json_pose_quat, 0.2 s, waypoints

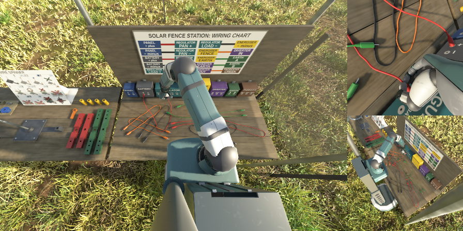R 579 218 66, 27 -51 -82, -1 85 -53, 0, tips 19 37 107, 19 53 108, 7 44 74. Base. Head 0 64. Camera 0 173 899, 44 0 -90, 0 -100 0
{"arm": {"position": [0.579, 0.218, 0.066], "rotation": [0.131, -0.040, 0.952, -0.274], "gripper": 0.000, "thumb": [0.019, 0.037, 0.107], "index": [0.019, 0.053, 0.108], "middle": [0.007, 0.044, 0.074]}, "base": [0.000, 0.000, 0.000], "head": [0.001, 1.116]}

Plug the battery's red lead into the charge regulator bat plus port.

{"arm": {"position": [0.591, 0.218, 0.067], "rotation": [0.133, -0.037, 0.952, -0.272], "gripper": 0.001, "thumb": [0.021, 0.059, 0.091], "index": [0.024, 0.032, 0.092], "middle": [0.007, 0.044, 0.071]}}
